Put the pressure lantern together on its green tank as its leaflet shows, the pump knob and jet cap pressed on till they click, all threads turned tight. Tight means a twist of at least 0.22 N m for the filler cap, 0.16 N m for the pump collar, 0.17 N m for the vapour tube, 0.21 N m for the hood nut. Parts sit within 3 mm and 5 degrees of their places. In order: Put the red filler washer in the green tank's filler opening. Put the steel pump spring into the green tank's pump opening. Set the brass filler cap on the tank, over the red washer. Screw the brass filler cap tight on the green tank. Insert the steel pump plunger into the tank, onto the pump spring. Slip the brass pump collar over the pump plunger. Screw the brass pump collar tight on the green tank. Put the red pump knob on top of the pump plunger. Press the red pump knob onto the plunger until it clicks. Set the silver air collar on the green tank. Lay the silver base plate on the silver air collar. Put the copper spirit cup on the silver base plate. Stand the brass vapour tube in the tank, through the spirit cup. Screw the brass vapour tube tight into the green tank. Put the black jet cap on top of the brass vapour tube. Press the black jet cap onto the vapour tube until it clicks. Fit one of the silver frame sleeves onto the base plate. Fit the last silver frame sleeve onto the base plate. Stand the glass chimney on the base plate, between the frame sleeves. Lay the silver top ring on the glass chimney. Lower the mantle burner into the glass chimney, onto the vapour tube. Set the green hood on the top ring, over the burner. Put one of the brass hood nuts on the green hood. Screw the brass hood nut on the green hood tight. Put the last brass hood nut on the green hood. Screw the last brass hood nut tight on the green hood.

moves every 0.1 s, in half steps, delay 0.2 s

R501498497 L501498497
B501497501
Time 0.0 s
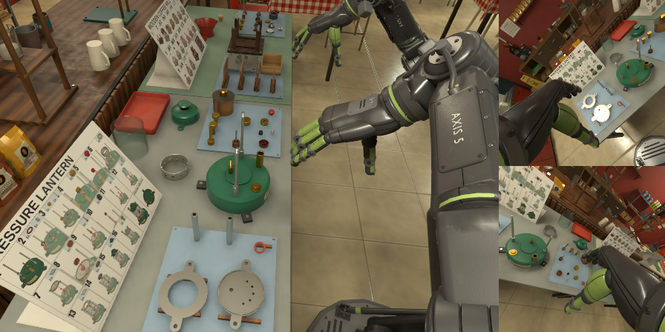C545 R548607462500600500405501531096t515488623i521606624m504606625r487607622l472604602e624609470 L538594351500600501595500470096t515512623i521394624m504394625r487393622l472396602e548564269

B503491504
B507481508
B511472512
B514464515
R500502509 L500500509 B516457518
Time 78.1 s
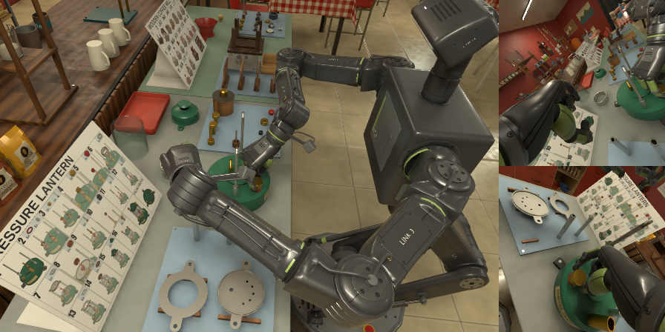C545 R511679414498600500414498449007t498531624i532562625m507545570r490541562l479540556e538634504 L471639381488593536529538412028t516483607i516424608m506456574r490460566l479461559e544620307

Rt514508497i492491496
Rt514509497i492490496
Rt513511497i493489497
Rt511512497i494488497
Rt504499500i495501500
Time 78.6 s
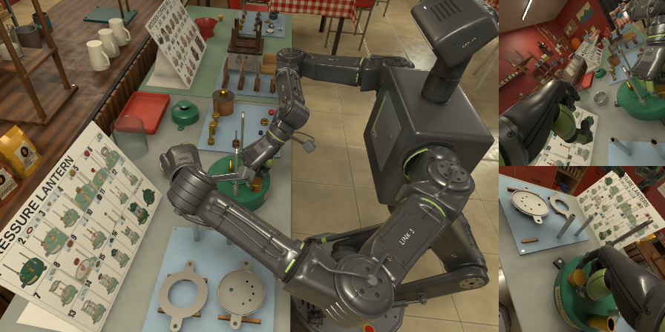C545 R511679414498600500414498449015t506526624i524567625m507545570r490541562l479540556e538634504 L471639381488593536529538412028t516483607i516424608m506456574r490460566l479461559e545620307

Rt502497500i497503500
Rt501495500i500504500
Rt499496500i503503500
Rt491499500i509500500
Rt484504500i515496500
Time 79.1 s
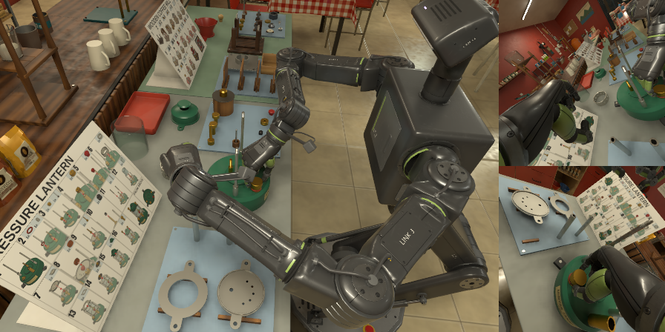C545 R511679414498600500414498449022t514521624i515572625m507545570r490541562l479540556e538634504 L471639381488593536529538412028t516483607i516424608m506456574r490460566l479461559e545620307

Rt483509499i516492499
Rt489510499i509491499
Rt499511500i501490499
Rt507512500i495489498
Rt510512499i493488497
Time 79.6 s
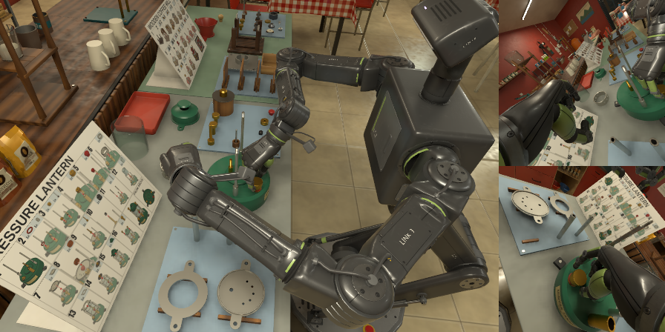C545 R511679414498600500414498449014t496527624i534566625m507545570r490541562l479540556e538634504 L471639381488593536529538412028t516483607i516424608m506456574r490460566l479461559e544620307

Rt511507500i493491497
Rt511506500
Rt512506499i493492497
Rt513507499i492492497
Rt513508498i491492496
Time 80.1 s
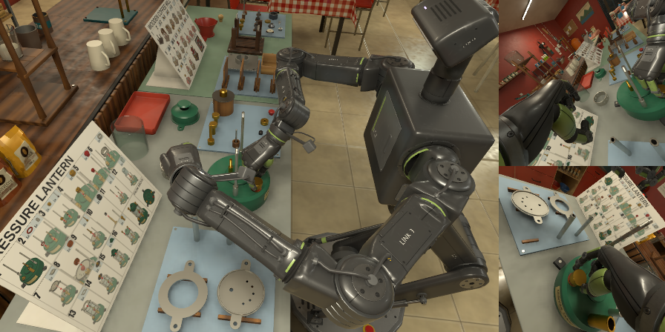C545 R511679414498600500414498449008t499531624i531562625m507545570r490541562l479540556e538634504 L471639381488593536529538412028t516483607i516424608m506456574r490460566l479461559e544620307

Rt514509497i491491496
Rt514510497i493489496
Rt512511497i494488497
Rt510513497
Rt503499500i497501500
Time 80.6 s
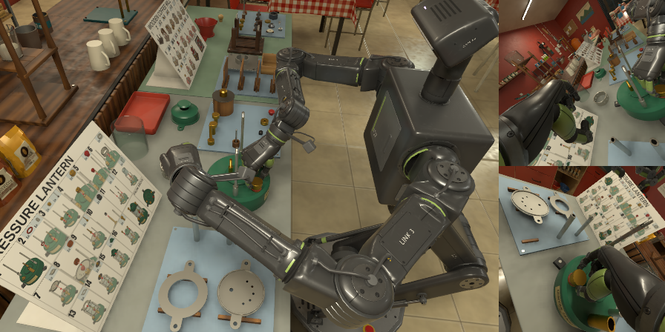C545 R511679414498600500414498449016t507525624i521568625m507545570r490541562l479540556e538634504 L471639381488593536529538412028t516483607i516424608m506456574r490460566l479461559e545620307

Rt501495500i499504500
R502498500t500495500i501504500
Rt494497500i506502500
Rt487502500i513498500
Rt482507500i516493500
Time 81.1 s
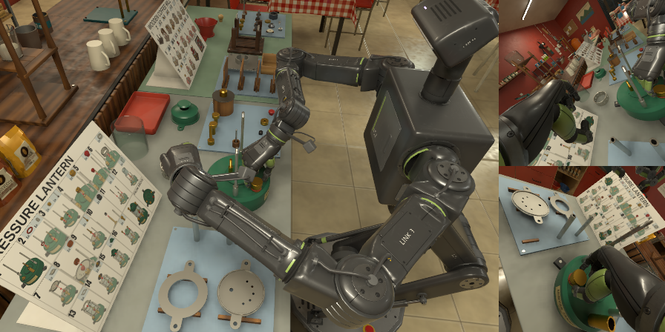C545 R511679414498600500414498449023t514520624i515572625m507545570r490541562l479540556e538634504 L471639381488593536529538412028t516483607i516424608m506456574r490460566l479461559e545620307

Rt485509500i513492500
Rt495510499i505491499
Rt505512499i497489498
Rt511513499i493487497
Rt511508500i493490497
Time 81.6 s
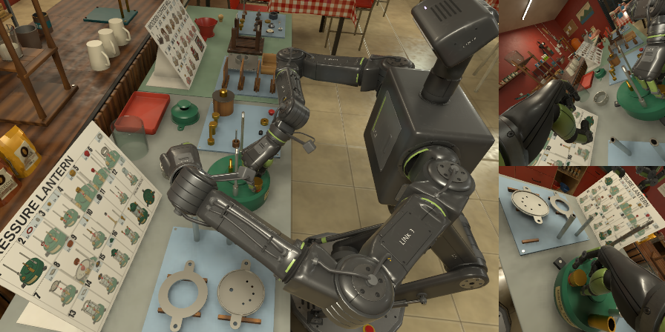C545 R511679414498600500414498449012t494528624i534565625m507545570r490541562l479540556e538634504 L471639381488593536529538412028t516483607i516424608m506456574r490460566l479461559e544620307

Rt511507500i494491497
Rt511507500i493492497
Rt512507499i492492497
Rt513507498i491492496
Rt514508497i491492496
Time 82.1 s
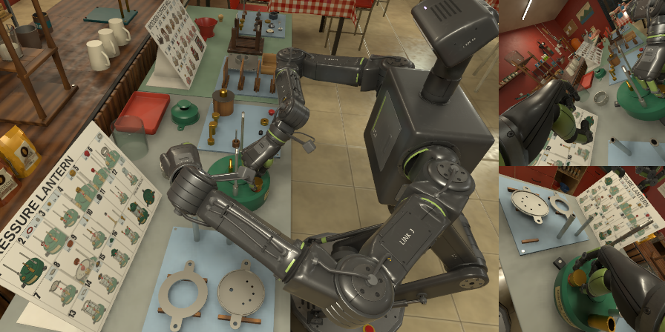C545 R511679414498600500414498449008t499530624i531562625m507545570r490541562l479540556e538634504 L471639381488593536529538412028t516483607i516424608m506456574r490460566l479461559e544620307

Rt514510497i492491496
Rt514511497i494489497
Ri495488497
Rt505499500i496501500
Rt503497500i499503500
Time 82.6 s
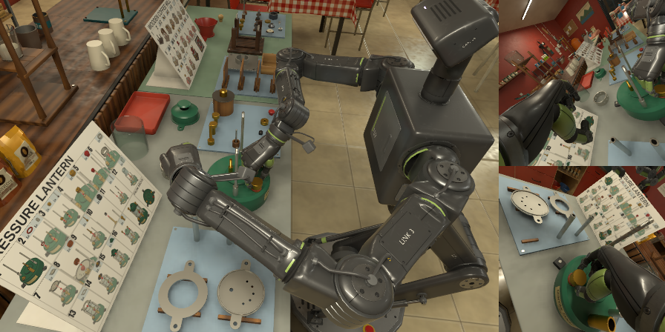C545 R511679414498600500414498449018t510524624i519568625m507545570r490541562l479540556e538634504 L471639381488593536529538412028t516483607i516424608m506456574r490460566l479461559e545620307

Rt501496500i500505500
Rt498497500i504503500
Rt490500500i510500500
Rt484505500i516495500
Rt483509500i515491500
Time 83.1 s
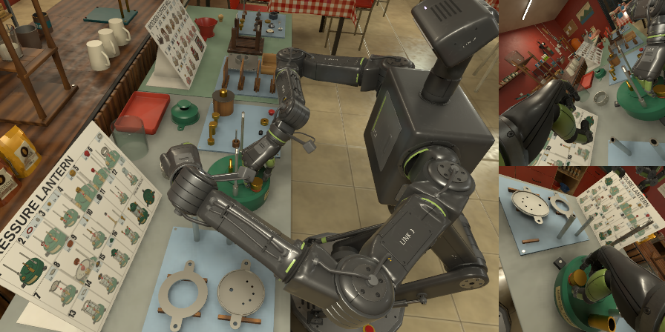C545 R511679414498600500414498449024t514520624i516573625m507545570r490541562l479540556e538634504 L471639381488593536529538412028t516483607i516424608m506456574r490460566l479461559e545620307

Rt491510500i508491500
Rt501511499i500490498
Rt509513499i494488497
Rt510512499i493488497
R502498502t511507500i494491498
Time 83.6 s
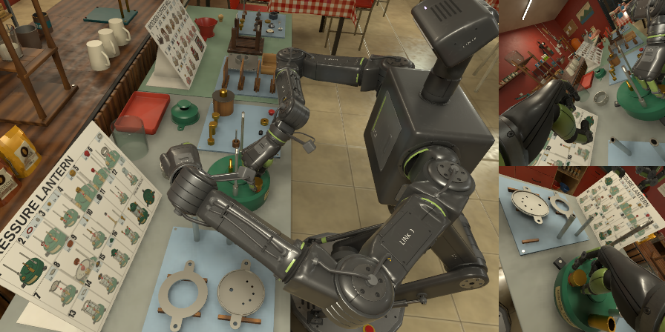C545 R511679414498600500414498449011t495528624i534564625m507545570r490541562l479540556e538634504 L471639381488593536529538412028t516483607i516424608m506456574r490460566l479461559e544620307

Ri493492497
Rt512506499i492492497
Rt513507498i492493496
Rt514508497i492492496
Rt514509497i492491496
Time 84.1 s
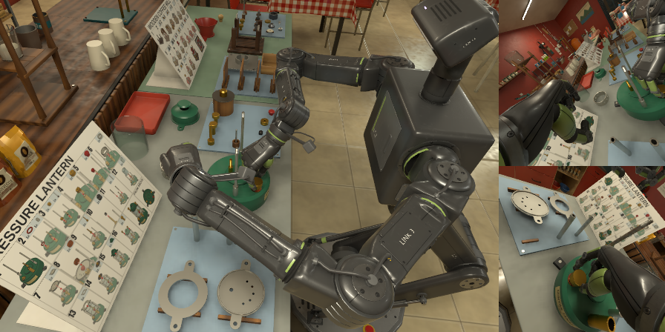C545 R511679414498600500414498449008t499530624i531562625m507545570r490541562l479540556e538634504 L471639381488593536529538412028t516483607i516424608m506456574r490460566l479461559e544620307

Rt513511497i492490497
Rt512512497i494489497
Ri496488497
Rt503498500i497502500
Rt502496500i499505500
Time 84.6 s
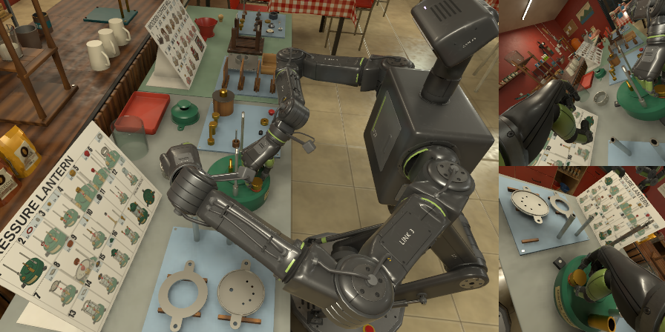C545 R511679414498600500414498449018t511524624i518568625m507545570r490541562l479540556e538634504 L471639381488593536529538412028t516483607i516424608m506456574r490460566l479461559e545620307

Rt499496500i501505500
Rt492498500i507502500
Rt485503500i514497500
Rt483508500i517492500
Rt488510500i511491500
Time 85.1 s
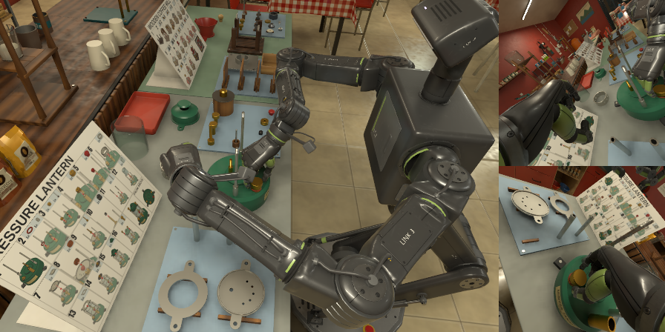C545 R511679414498600500414498449025t512519624i518573625m507545570r490541562l479540556e538634504 L471639381488593536529538412028t516483607i516424608m506456574r490460566l479461559e545620307

Rt497510500i503490499
Rt506512499i496489498
Rt510513499i493488497
Rt511507500
Rt511506500i493492497
